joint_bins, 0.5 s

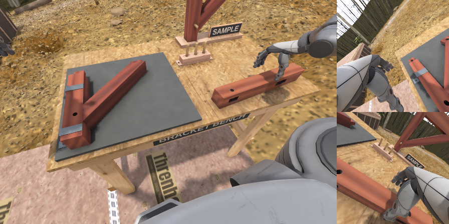R joints 84 126 -104 124 84 -34 22, 435 -608 102, -1 0 -100, 100 -3 -1, 86, tips 10 0 134, 25 102 135, 6 103 135, -11 103 131. L joints 71 67 -40 125 69 -97 68, 611 234 257, 0 0 -100, -100 0 0, 104, tips 9 10 133, 25 -112 135, 7 -113 135, -11 -113 131. Torso joints 678. Base. Head -23 52. Camera 123 -31 482, 57 -25 -78, -40 -92 0

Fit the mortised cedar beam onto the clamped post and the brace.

114 117 107 125 96 161 146 167 129 135 128 128 121 128 128 121 128 128 121 128 128 128 128 128 128 128 128 255 128 128 128 128 128 128 128 128 128 128 128 128 128 128 128 128 128 128
